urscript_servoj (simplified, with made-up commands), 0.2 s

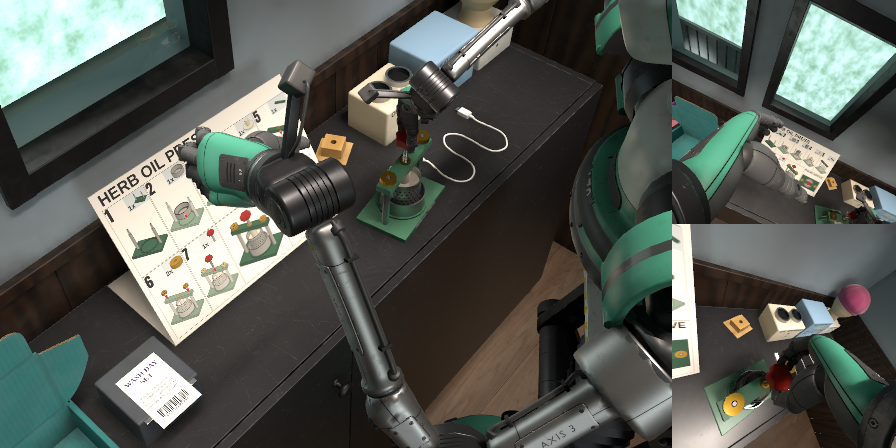R joints 61 77 -90 124 39 -94 132, 343 -375 187, 1 1 -100, 22 -97 0, 36, tips 12 20 124, 24 72 125, 6 71 125, -10 41 57, -22 42 51. L joints 47 29 -16 114 62 -82 70, 493 65 545, 1 -84 -55, -100 -5 6, 96, tips 15 12 123, 21 -106 124, 4 -106 125, -13 -107 122, -28 -104 102. Torso joints 442. Base. Camera 275 698 1150, 12 -65 -75, -98 -19 0
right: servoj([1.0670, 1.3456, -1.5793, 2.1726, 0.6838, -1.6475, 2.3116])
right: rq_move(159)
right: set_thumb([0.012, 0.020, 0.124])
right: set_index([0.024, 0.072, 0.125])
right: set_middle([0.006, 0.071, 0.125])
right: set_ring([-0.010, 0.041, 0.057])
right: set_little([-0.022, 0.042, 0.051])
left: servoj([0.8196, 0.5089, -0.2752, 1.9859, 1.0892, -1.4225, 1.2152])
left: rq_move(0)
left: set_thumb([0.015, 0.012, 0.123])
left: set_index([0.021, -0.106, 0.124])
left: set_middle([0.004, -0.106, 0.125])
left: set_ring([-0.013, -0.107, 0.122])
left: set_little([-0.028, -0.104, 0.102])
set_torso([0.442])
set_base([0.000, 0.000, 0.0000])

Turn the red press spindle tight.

right: servoj([1.0827, 1.2154, -1.5315, 2.0161, 0.9032, -1.8280, 2.6122])
right: rq_move(198)
right: set_thumb([0.014, 0.025, 0.124])
right: set_index([0.024, 0.070, 0.125])
right: set_middle([0.006, 0.070, 0.125])
right: set_ring([-0.010, 0.042, 0.057])
right: set_little([-0.021, 0.041, 0.052])
left: servoj([0.8205, 0.5073, -0.2769, 1.9822, 1.0887, -1.4211, 1.2134])
set_base([0.000, 0.000, 0.0006])
